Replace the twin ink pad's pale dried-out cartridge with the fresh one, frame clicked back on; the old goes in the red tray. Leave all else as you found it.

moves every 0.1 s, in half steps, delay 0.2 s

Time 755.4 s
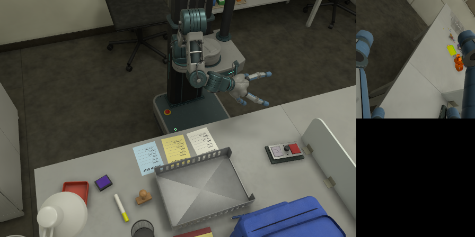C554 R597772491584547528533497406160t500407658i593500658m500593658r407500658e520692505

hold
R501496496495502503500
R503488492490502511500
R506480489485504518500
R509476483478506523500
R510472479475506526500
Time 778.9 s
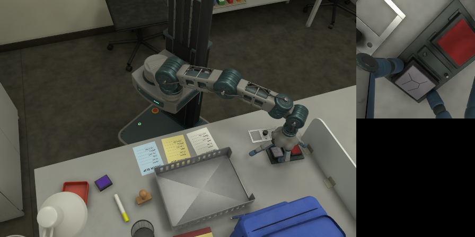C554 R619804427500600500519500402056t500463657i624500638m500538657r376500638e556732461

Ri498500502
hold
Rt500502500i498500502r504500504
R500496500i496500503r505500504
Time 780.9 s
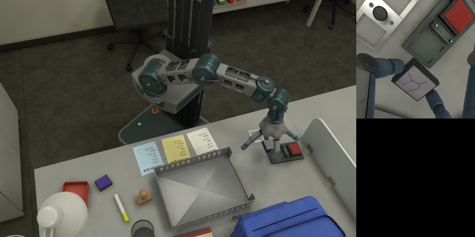C554 R603786426513598488512486402055t500463657i616500645m500537657r386500646e530714465

R390478492489512492500
R388480492489512494500
R388484490490512498500
R389484488492512499500
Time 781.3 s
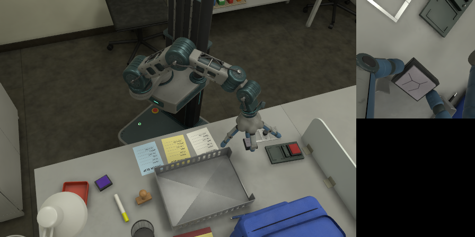C554 R581780424521595477503476403055t500463657i618500644m500537657r386500646e505703473

R389488486492512499500
R389488486492512501500
R389490484494512501500
R391490482493512503500
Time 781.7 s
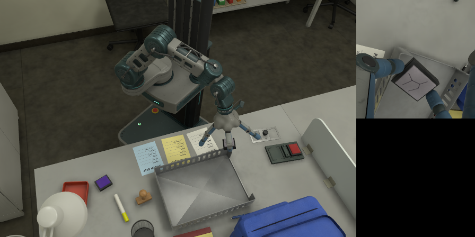C554 R557777421521593469494469405055t500463657i618500644m500537657r386500646e487695480

R390492482495512503500
R390494480495514503500
R390496478497514506500
R390496476497514506500
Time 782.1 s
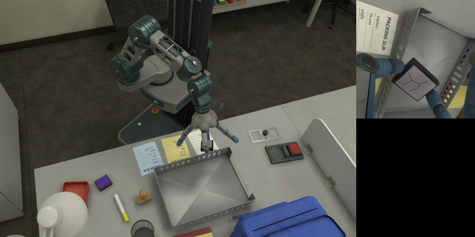C554 R534775417517591463486465407055t500463657i618500644m500537657r386500646e473691487

R393496474497514506500
R391498474499512506500
R391500474499512506500
R391500472501514506500
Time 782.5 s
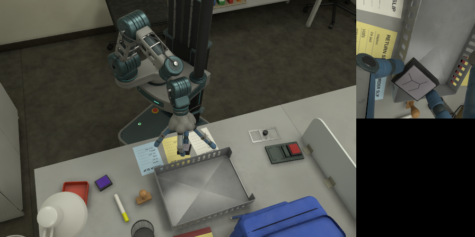C554 R511774412510591459478462410055t500463657i618500644m500537657r386500646e463689492

R393502470501514506500
R394502468503514507500
R394504466505514505500
R394504464505514505500
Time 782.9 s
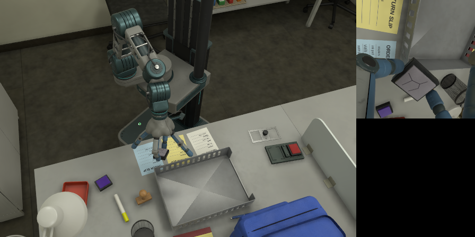C554 R488774406503591458472461412055t500463657i618500644m500537657r386500646e457688493

R394506464505512505500e477518478
R395506462506512503500
R393508462508514501500
R395510458510514502500
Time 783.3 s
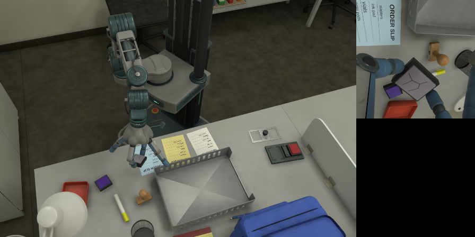C554 R466775399496592462465463414055t500463657i618500644m500537657r386500646e452690489

R397512459510512502500
R397514459510512500500
R398518457512512498500
R398520455514512498500
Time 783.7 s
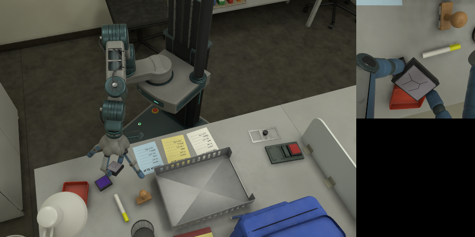C554 R444777391492595469458469415055t500463657i618500644m500537657r386500646e447695480

R398526453517512497500
R403530451519512493500
R409540452522512491500
R420546458524510492500
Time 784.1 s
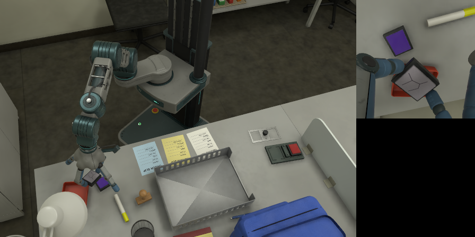C554 R422781382493598481450480416055t500463657i618500644m500537657r386500646e440704464

R444546470519506493500
R470540483513504494500
R487522494
hold
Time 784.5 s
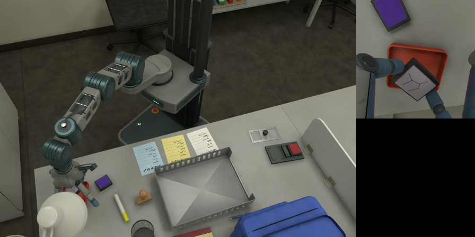C554 R407790374499600498444497417055t500463657i618500644m500537657r386500646e433724443

hold
R500500500
hold
hold
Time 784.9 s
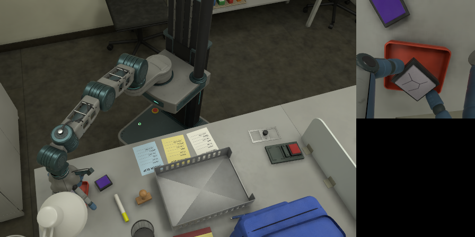C554 R405793373500600500443500418055t500463657i618500644m500537657r386500646e433729440

R502518500
R502540502
R500548502
R500544502
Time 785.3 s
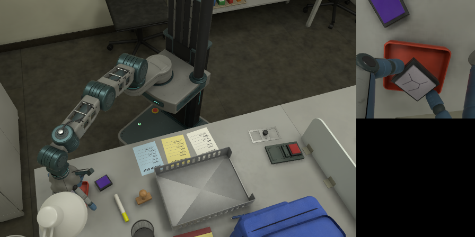C554 R405795373500600500443500418055t500463657i618500644m500537657r386500646e433729440

R500534500
R500524500
R500512500500498500500
hold
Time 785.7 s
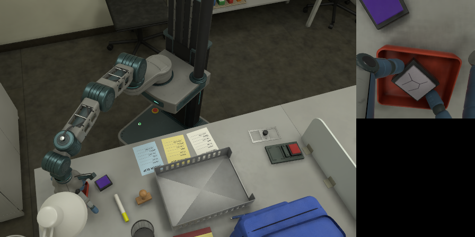C554 R405804373500600500443500418055t500463657i618500644m500537657r386500646e432731440

hold
Rm500498500
Rt500501500m500499500
Rt500499500m500501500
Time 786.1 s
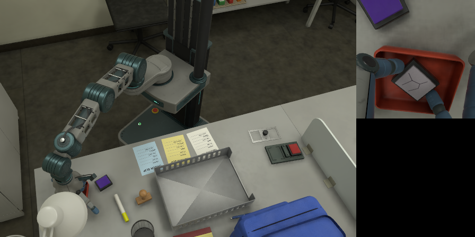C554 R405805373500600500444500417055t500463657i618500644m500537657r386500646e432732440

Rt500496500m500503500
hold
Rr499500499
Rt500499500i503500497r495500496
Rt500499500i505500496r493500494
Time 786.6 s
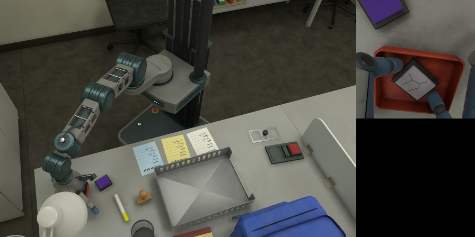C554 R405805373500600500444500417061t500460657i618500644m500540657r386500646e432732440

Ri505500495r493500495
Rm500501500r495500496
Rr497500497
hold
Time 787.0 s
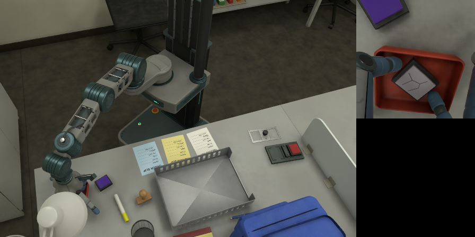C554 R405805373500600500444500417063t500459657i622500640m500541658r379500640e432732440

R500486500i501500499r499500499
R500462500e500496502
R513442506496506501500t500497500m500503500
R535440522487516504500
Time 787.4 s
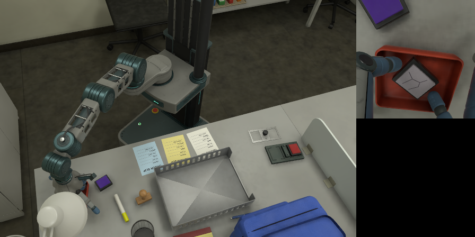C554 R405803373500600500444500417064t500459657i623500639m500542658r376500638e432731440

R559446538483524503500
R577462551486530500500
R585482553493534495500
R583496550502534490500
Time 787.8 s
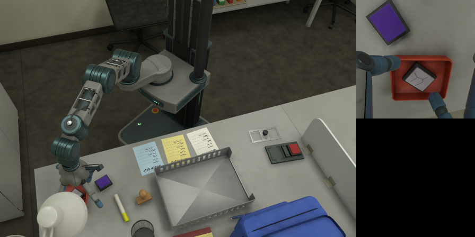C554 R414792378497600491434491426069t500456657i624500638m500544658r376500638e434717450

R568504542508528487500
R546512526510518489500
R524512514510510491500
R511508506
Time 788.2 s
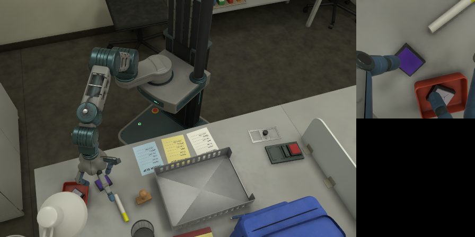C554 R429791388500600492418496442070t500456657i624500638m500544658r376500638e439706461

hold
R500500500
hold
R498502500
